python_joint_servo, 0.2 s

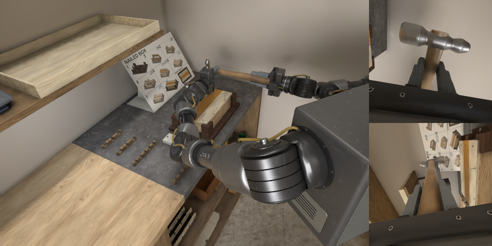R joints 60 40 -85 109 20 -25 -30, 650 -85 1019, 79 61 1, 1 0 -100, 32. L joints 54 12 -36 61 -30 7 -51, 787 24 1017, 62 -79 1, 0 1 100, 24. Torso joints 705. Base. Camera -197 508 1589, 75 -23 -62, -36 -93 -9
right.servo_j([1.048, 0.705, -1.477, 1.904, 0.356, -0.436, -0.517])
right.gripper.move(0.032)
left.servo_j([0.950, 0.217, -0.635, 1.064, -0.516, 0.120, -0.889])
left.gripper.move(0.024)
torso.move(0.705)
base.move(0.000, 0.000, 0.000)

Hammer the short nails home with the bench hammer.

right.servo_j([1.031, 0.697, -1.474, 1.895, 0.397, -0.412, -0.546])
right.gripper.move(0.022)
left.servo_j([0.949, 0.219, -0.637, 1.072, -0.516, 0.112, -0.892])
left.gripper.move(0.046)
